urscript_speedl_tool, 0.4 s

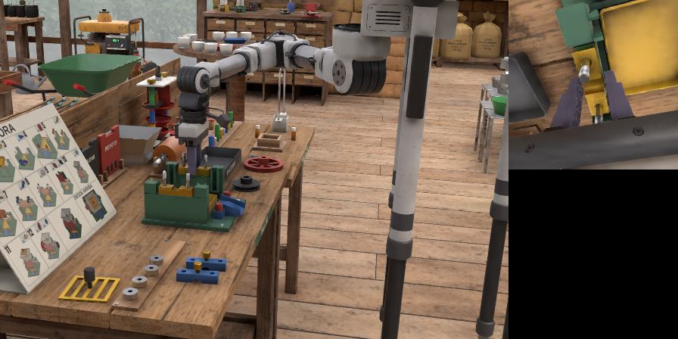R -140 508 1606, 0 100 0, -19 0 -98, 27. Base. Camera 1399, 1 30 95, 100 -2 0

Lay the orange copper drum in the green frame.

speedl(in_tool([0.000, 0.000, -0.019, 0.00, 0.00, 0.00]), a=5)
rq_move(181)
set_base([0.000, 0.000, 0.000])
